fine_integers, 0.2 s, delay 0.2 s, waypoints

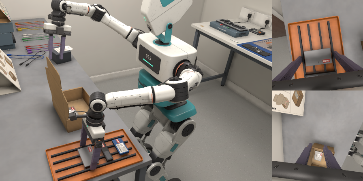R 580 -226 1108, 21 18 -96, -98 -1 -21, 45. L 623 306 906, 17 -1 -98, -7 -100 0, 126. Base. Camera 886 1015 1708, -47 -70 -54, -85 51 8
58027,-22584,110757,-20541,20017,-375,4548,62299,30585,90603,31232,-1113,2745,12648,0,0,0

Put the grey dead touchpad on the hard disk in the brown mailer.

58060,-22516,110757,-20518,19982,-387,4548,62305,30578,90611,31238,-1123,2749,11848,6,-2,-8
